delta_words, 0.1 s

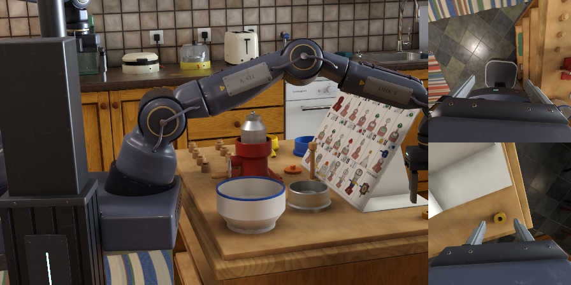R 486 481 1242, 0 100 0, 100 0 -5, 62. L -378 221 1574, 0 100 0, 100 0 -1, 110. Base. Camera 1328, -1 26 97, 100 4 0

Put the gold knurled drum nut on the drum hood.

R right 2 down 24 away 1 tipaway 0 close 12 L right 0 tipaway 0 B500500500
